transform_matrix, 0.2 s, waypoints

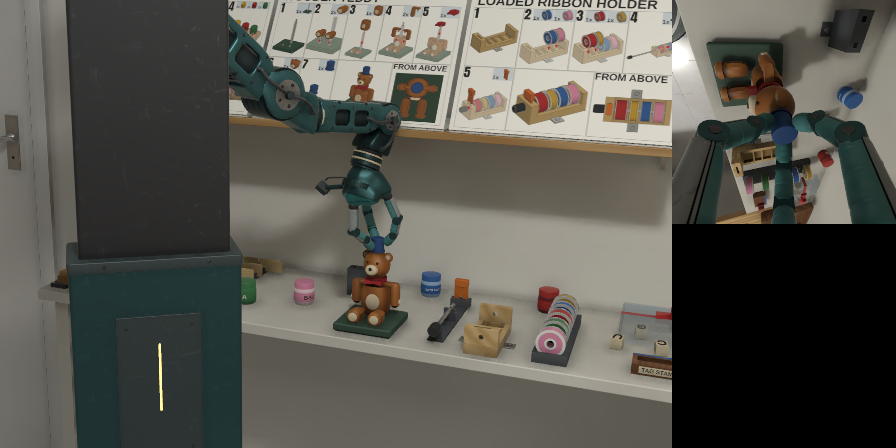R 284 -473 175, 12 -27 -95, 40 -87 30, 22, tips 0 -20 152, 16 9 152, -17 10 152. Base. Camera -1352 99 641, 93 -28 -24, -28 -96 2
matrix: 0.911 0.396 0.117 0.284 0.413 -0.869 -0.273 -0.473 -0.007 0.297 -0.955 0.175; gripper: 0.022; thumb: 0.000 -0.020 0.152; index: 0.016 0.009 0.152; middle: -0.017 0.010 0.152
base: 0.000 0.000 0.000

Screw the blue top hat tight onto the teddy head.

matrix: 0.998 -0.061 -0.017 0.284 -0.063 -0.954 -0.295 -0.473 0.002 0.295 -0.955 0.176; gripper: 0.008; thumb: 0.000 -0.010 0.148; index: 0.004 0.003 0.145; middle: -0.003 0.002 0.145
base: -0.001 0.000 0.000
